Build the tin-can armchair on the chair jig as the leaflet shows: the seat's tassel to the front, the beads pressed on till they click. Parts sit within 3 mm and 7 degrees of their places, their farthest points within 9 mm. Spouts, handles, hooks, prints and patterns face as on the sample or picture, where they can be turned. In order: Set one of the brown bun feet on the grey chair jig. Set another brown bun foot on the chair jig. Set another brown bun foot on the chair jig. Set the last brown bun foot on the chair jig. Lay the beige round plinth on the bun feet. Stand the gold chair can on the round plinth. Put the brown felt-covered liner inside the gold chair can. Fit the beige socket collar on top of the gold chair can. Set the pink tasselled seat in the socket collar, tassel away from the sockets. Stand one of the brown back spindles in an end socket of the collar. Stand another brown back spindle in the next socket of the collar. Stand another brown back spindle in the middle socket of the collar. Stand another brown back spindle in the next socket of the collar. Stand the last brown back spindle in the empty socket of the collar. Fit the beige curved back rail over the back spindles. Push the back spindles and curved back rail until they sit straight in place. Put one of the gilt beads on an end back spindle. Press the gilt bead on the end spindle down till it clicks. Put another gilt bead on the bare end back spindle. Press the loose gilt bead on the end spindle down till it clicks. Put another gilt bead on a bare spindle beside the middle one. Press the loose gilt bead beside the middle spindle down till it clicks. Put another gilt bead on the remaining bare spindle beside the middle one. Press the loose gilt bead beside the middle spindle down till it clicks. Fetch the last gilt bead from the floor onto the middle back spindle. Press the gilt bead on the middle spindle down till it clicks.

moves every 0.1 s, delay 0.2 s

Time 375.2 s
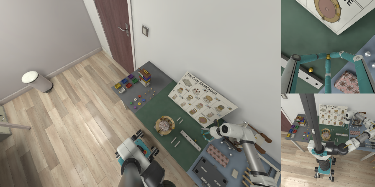C564 R631734267500600501576501435010t500489698i510506699m491505699e621646179

R450464511500516500500
R449465512500516500500
R448467511499516501500
R448466512499516501500
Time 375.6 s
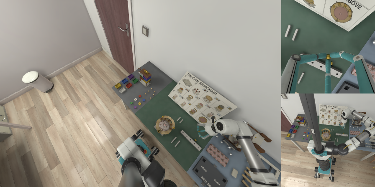C564 R616722272500600501562501422010t500489698i510506699m491505699e622641183

R448465512500516501500
R447465511500516500500e495476521
R448466512500516500500
R448467512500516500500
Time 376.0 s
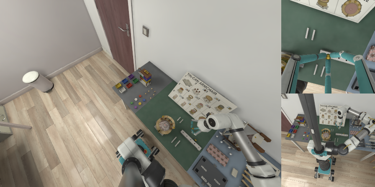C564 R599711276500600500546500411010t500489698i510506699m491505699e622635190

R448468512500516501500
R449469511500515501500
R450471510500515501500e487476527
R452476510500514500500e486475525
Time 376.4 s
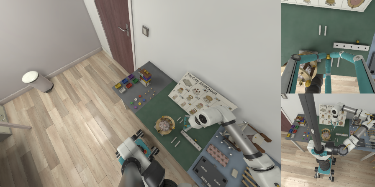C564 R581699280500600501528501404010t500489698i510506699m491505699e619625199

R457483509500512500500e486479524
R471495506500508501500
R485504503
R495507501
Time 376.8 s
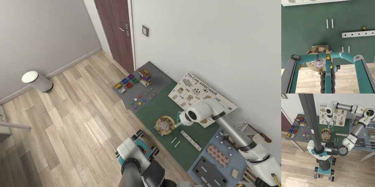C564 R564689283501600501511500401010t500489698i510506699m491505699e613615209

hold
hold
hold
R499501499498500500500
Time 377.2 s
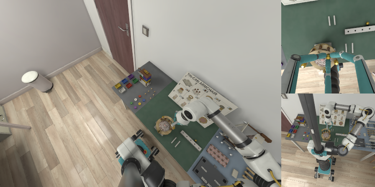C564 R561691283499600501507501400010t500489698i510506699m491505699e613615211

R500503499497500500500
R500504500
R499503500
R499502500
